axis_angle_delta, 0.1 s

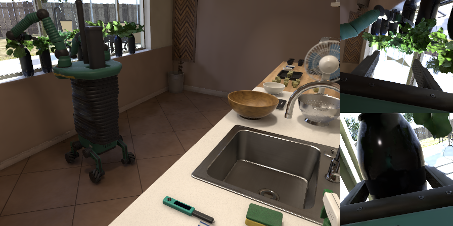R 851 -172 98, 100 1 0, 1 -100 0, 104. L 468 252 316, 56 -80 -21, 82 57 0, 74. Base. Camera -2017 1167 588, 62 -68 -39, -74 -67 1

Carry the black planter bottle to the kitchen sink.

right position: -0.4 0.0 0.6; rotation: 0.12 0.45 0.89 0.1; gripper: 9.4
left position: 0.1 -0.2 0.0
base: 0.0 0.0 0.0
